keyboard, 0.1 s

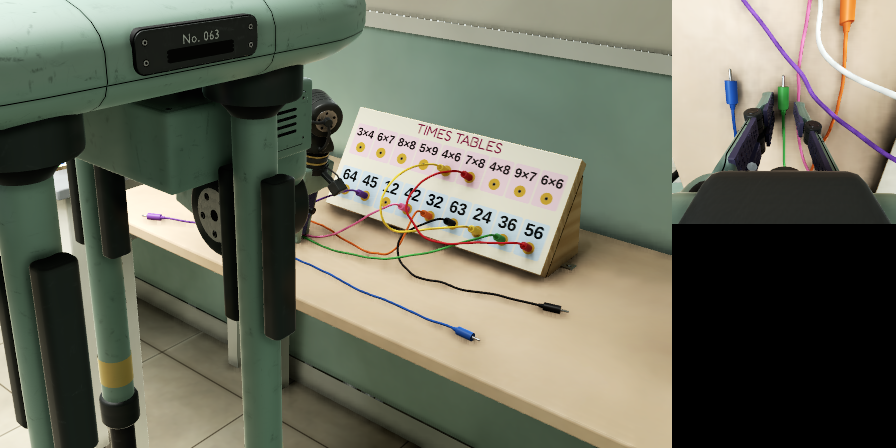R -55 613 1373, -15 98 12, 63 0 78, 26. Base. Camera 636, 1 40 92, 100 -3 0

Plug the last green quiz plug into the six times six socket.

-
